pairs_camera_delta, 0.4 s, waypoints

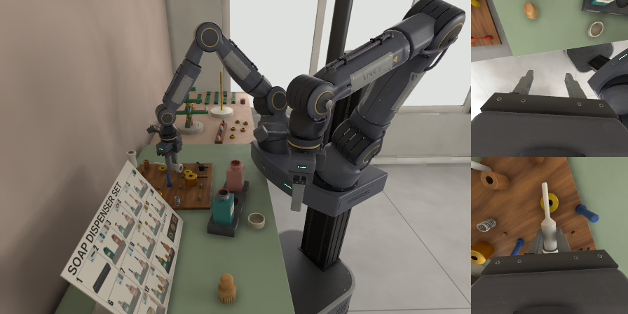R -258 36 1171, 0 86 50, 38 -47 80, 25. L 135 83 632, 0 86 50, 21 -49 85, 65. Base. Camera 672, 0 -86 -50

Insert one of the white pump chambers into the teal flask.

R: position x=+76 y=-66 z=-129 rotation rx=-8.2 ry=+18.6 rz=-6.2 grip=-7 | L: position x=+0 y=+0 z=+0 | base forward=+0 left=+0 turn_left=+0.0
